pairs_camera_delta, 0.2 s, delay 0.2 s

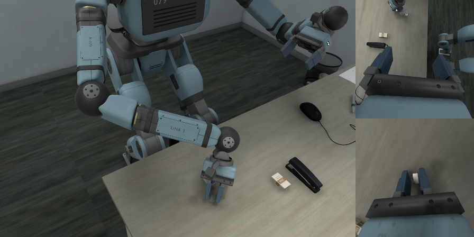R 107 229 829, -20 97 14, -95 -23 20, 22. L 396 -203 921, -68 73 8, -48 -53 69, 94. Camera 751, 3 -74 -67

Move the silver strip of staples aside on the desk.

R: position x=-1 y=+3 z=+1 rotation rx=-0.1 ry=+0.0 rz=+0.0 grip=-4 | L: position x=+0 y=+0 z=+0
